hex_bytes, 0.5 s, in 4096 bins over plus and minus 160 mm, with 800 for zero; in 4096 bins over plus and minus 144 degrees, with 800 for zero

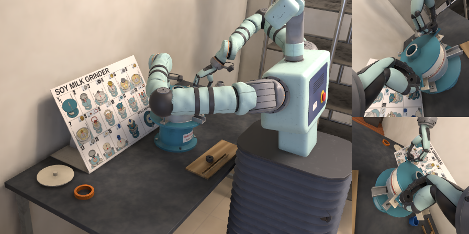R 150 716 1637, 1 100 0, -100 1 -8, 22, tips 8 21 104, 20 56 105, 5 55 104. L -10 715 1550, 0 100 -1, -9 -1 -100, 24, tips 13 -21 104, 20 -57 105, 4 -57 104. Base. Camera 978, 2 46 89, 100 -5 0

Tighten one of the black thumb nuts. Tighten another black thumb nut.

7F28007EB7FB803AF1ECB7D276983880B82D80980683981A8138097F4802800AF1E887F889C84480B7AA8218057B881D800800800
